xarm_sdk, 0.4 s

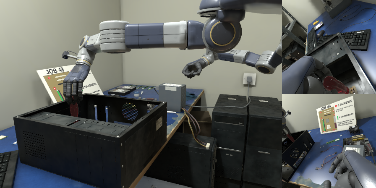R 566 -64 214, -59 58 -56, 74 67 -9, 8, tips 18 30 106, 18 64 108, 7 43 74, -10 40 66, -21 40 59. L 457 580 187, -1 2 -100, 73 -68 -2, 23, tips 16 -28 125, 20 -68 126, 4 -64 125, -13 -59 121, -28 -61 109. Base. Camera -421 692 411, 88 -40 -24, -42 -91 -2
right.set_servo_cartesian([565.6, -64.2, 213.9, -170.7, -55.2, 124.6])
right.set_gripper_position(71)
right.move_thumb(17.6, 30.4, 106.5)
right.move_index(17.6, 63.8, 107.9)
right.move_middle(6.6, 43.1, 74.4)
right.move_ring(-9.7, 40.1, 65.8)
right.move_little(-21.0, 39.6, 59.5)
left.set_servo_cartesian([457.2, 579.8, 187.1, -178.8, -0.6, 47.3])
left.set_gripper_position(201)
left.move_thumb(15.8, -27.9, 124.6)
left.move_index(20.1, -67.6, 125.8)
left.move_middle(3.7, -63.7, 125.0)
left.move_ring(-12.9, -59.0, 121.4)
left.move_little(-27.6, -60.8, 108.8)
base.move(0.0, 0.0, 0.0)

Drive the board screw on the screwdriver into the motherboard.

right.set_servo_cartesian([564.3, -63.8, 214.9, -170.9, -55.2, 124.7])
right.set_gripper_position(74)
right.move_thumb(17.6, 29.6, 106.6)
right.move_index(17.5, 63.7, 107.8)
right.move_middle(6.6, 43.2, 74.6)
right.move_ring(-9.7, 40.4, 64.9)
right.move_little(-21.7, 39.6, 58.9)
left.set_servo_cartesian([453.4, 580.5, 185.2, -178.9, -0.6, 4.9])
left.set_gripper_position(69)
left.move_thumb(18.7, -55.9, 114.6)
left.move_index(19.6, -44.6, 117.9)
left.move_middle(4.4, -58.8, 123.2)
base.move(0.1, 0.0, 0.0)
